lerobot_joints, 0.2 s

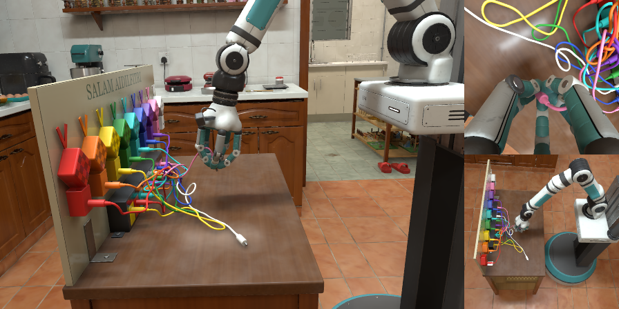R joints -7 29 118 -1 20 90, 572 65 914, 22 2 -98, 14 -99 1, 5, tips 0 -9 145, 8 -2 143, 5 8 143, -6 11 145, -15 -6 143. Torso joints 722. Base. Camera 515 908 1184, 1 -96 -28, -100 0 -4
{"j1.pos": -7.3, "j2.pos": 29.3, "j3.pos": 117.8, "j4.pos": -1.2, "j5.pos": 20.1, "j6.pos": 90.1, "grip.pos": 3, "thumb_x.pos": 0.0, "thumb_y.pos": -9.4, "thumb_z.pos": 145.0, "index_x.pos": 7.6, "index_y.pos": -2.2, "index_z.pos": 143.0, "middle_x.pos": 4.6, "middle_y.pos": 8.2, "middle_z.pos": 143.5, "ring_x.pos": -6.4, "ring_y.pos": 11.0, "ring_z.pos": 145.2, "little_x.pos": -15.4, "little_y.pos": -5.5, "little_z.pos": 143.2, "t1.pos": 722.1, "forward.pos": 0.0, "left.pos": 0.0, "turn_left.pos": 0.0}

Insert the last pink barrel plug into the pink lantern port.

{"j1.pos": -5.4, "j2.pos": 26.5, "j3.pos": 122.6, "j4.pos": -2.8, "j5.pos": 12.3, "j6.pos": 68.2, "grip.pos": 23, "thumb_x.pos": 0.0, "thumb_y.pos": 20.8, "thumb_z.pos": 119.5, "index_x.pos": -27.3, "index_y.pos": 8.8, "index_z.pos": 106.2, "middle_x.pos": -14.4, "middle_y.pos": -21.8, "middle_z.pos": 111.5, "ring_x.pos": 15.7, "ring_y.pos": -26.0, "ring_z.pos": 102.2, "little_x.pos": 18.1, "little_y.pos": 6.1, "little_z.pos": 113.3, "t1.pos": 722.1, "forward.pos": 0.0, "left.pos": 0.0, "turn_left.pos": 0.0}
